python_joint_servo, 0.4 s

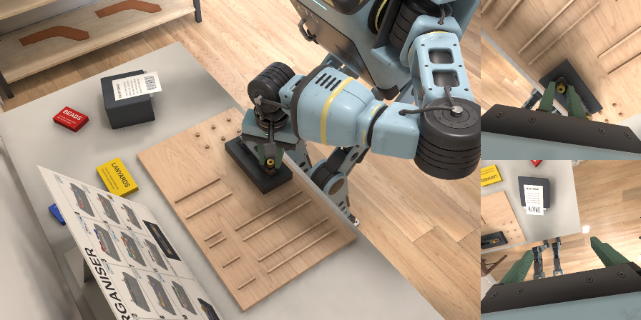R joints 161 49 -95 103 121 -107 58, 438 -249 339, 0 0 -100, 0 -100 0, 110. L joints 132 54 -104 126 92 -82 111, 417 224 75, 0 0 -100, 63 -77 0, 23. Torso joints 339. Base. Camera 800 732 860, -33 -54 -78, -84 55 -3
right.servo_j([2.806, 0.849, -1.659, 1.805, 2.120, -1.871, 1.020])
right.gripper.move(0.110)
left.servo_j([2.309, 0.937, -1.811, 2.204, 1.605, -1.437, 1.937])
left.gripper.move(0.023)
torso.move(0.339)
base.move(0.000, 0.000, 0.000)

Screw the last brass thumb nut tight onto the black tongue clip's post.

right.servo_j([2.802, 0.851, -1.660, 1.808, 2.118, -1.867, 1.021])
left.servo_j([2.306, 0.937, -1.815, 2.203, 1.603, -1.432, 2.118])
left.gripper.move(0.000)
torso.move(0.341)
